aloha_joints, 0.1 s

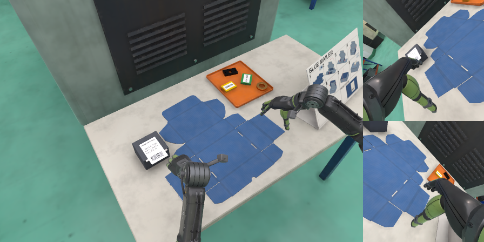R joints 66 39 -40 91 53 -89 21, 590 -238 133, -2 0 -100, 98 19 -1, 96, tips 15 -12 123, 21 106 124, 4 106 125, -13 107 122, -28 104 102. L joints 60 29 -31 98 39 -101 29, 573 201 139, 0 -1 -100, -100 6 0, 96, tips 15 23 117, 21 -112 122, 4 -111 123, -13 -112 119, -28 -108 100. Torso joints 313. Base. Camera 175 406 989, 57 -29 -77, -52 -85 -6
[1.048, 0.504, -0.533, 1.703, 0.678, -1.768, 0.503, 1.00, 0.015, 0.023, 0.117, 0.021, -0.112, 0.122, 0.004, -0.111, 0.123, -0.013, -0.112, 0.119, -0.028, -0.108, 0.100, 1.145, 0.678, -0.692, 1.581, 0.932, -1.554, 0.373, 1.00, 0.015, -0.012, 0.123, 0.021, 0.106, 0.124, 0.004, 0.106, 0.125, -0.013, 0.107, 0.122, -0.028, 0.104, 0.102, 0.313, 0.000, 0.000, 0.000]

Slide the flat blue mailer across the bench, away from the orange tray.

[1.024, 0.492, -0.548, 1.700, 0.651, -1.750, 0.524, 1.00, 0.015, 0.019, 0.119, 0.021, -0.106, 0.124, 0.004, -0.106, 0.125, -0.013, -0.108, 0.122, -0.028, -0.104, 0.102, 1.145, 0.667, -0.697, 1.529, 0.926, -1.525, 0.338, 1.00, 0.015, -0.012, 0.123, 0.021, 0.106, 0.124, 0.004, 0.106, 0.125, -0.013, 0.107, 0.122, -0.028, 0.104, 0.102, 0.313, 0.000, 0.000, 0.000]
